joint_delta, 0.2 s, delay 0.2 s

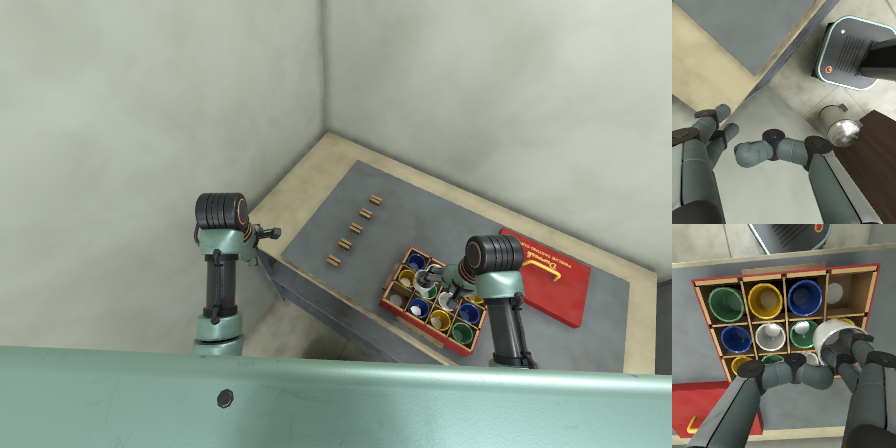R joints -12 10 120 10 -107 -53, 344 -269 997, 1 0 -100, 52 85 1, 15, tips 0 27 100, 12 68 146, -12 49 146. L joints -2 -6 118 -7 -112 7, 403 215 1038, 7 0 -100, -98 -18 -7, 20, tips 0 -26 99, 12 -66 146, -12 -59 147. Torso joints 931. Base. Camera 121 2 1677, 52 2 -85, 4 -100 0

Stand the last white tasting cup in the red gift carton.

R480353490352522313501t500500500i500508497m500492500 L500498500498500499501t500500500i500500500m500500500 B500500500
